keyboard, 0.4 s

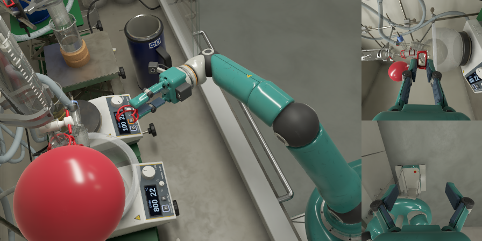R 612 856 904, 0 100 0, 95 0 31, 96. L -140 649 481, -73 -13 -67, 2 98 -20, 20. Camera 1026, -5 83 56, 100 6 0

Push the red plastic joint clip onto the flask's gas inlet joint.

L> a57 r17 s22 k13 q2 l2 x9
